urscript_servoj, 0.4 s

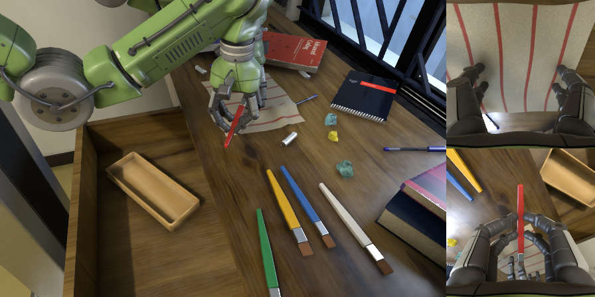R joints -4 -14 39 92 112 158 -31, 433 -170 875, 0 1 -100, -84 54 0, 6, tips 18 -11 146, 18 12 146, -18 12 146, -18 -12 147. L joints -20 8 45 39 37 -113 -35, 541 27 814, 1 0 -100, 4 100 0, 120, tips 18 68 146, 18 -68 146, -18 -68 146, -18 68 146. Torso joints 739. Base. Camera 265 -617 1256, 22 69 -69, 95 -30 0
servoj([-0.0754, -0.2457, 0.6761, 1.6032, 1.9545, 2.7491, -0.5495]) # right
rq_move(242) # right
set_thumb([0.018, -0.011, 0.146]) # right
set_index([0.018, 0.012, 0.146]) # right
set_middle([-0.018, 0.012, 0.146]) # right
set_ring([-0.018, -0.012, 0.147]) # right
servoj([-0.3571, 0.1435, 0.7904, 0.6860, 0.6429, -1.9684, -0.6054]) # left
rq_move(12) # left
set_thumb([0.018, 0.068, 0.146]) # left
set_index([0.018, -0.068, 0.146]) # left
set_middle([-0.018, -0.068, 0.146]) # left
set_ring([-0.018, 0.068, 0.146]) # left
set_torso([0.739])
set_base([0.000, 0.000, 0.0000])

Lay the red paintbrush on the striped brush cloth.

servoj([0.0088, -0.2280, 0.6858, 1.5910, 1.9081, 2.7973, -0.4581]) # right
rq_move(255) # right
set_thumb([0.018, -0.001, 0.142]) # right
set_index([0.018, -0.004, 0.140]) # right
set_middle([-0.018, -0.004, 0.139]) # right
set_ring([-0.018, 0.005, 0.139]) # right
servoj([-0.3931, -0.0323, 0.9039, 0.7817, 0.6702, -2.0218, -0.5409]) # left
rq_move(14) # left
set_thumb([0.018, 0.068, 0.147]) # left
set_index([0.018, -0.067, 0.147]) # left
